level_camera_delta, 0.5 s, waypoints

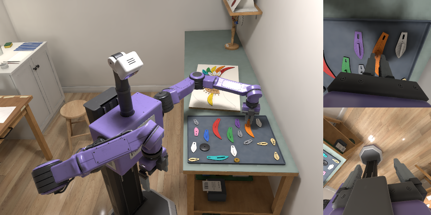R -70 742 585, 0 100 0, -61 0 -79, 94. L 460 999 1172, -1 100 1, 97 1 -24, 16. Base. Camera 1893, -4 59 81, 100 6 0

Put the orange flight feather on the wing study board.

R500500500 L500525501500500500500 B500500500
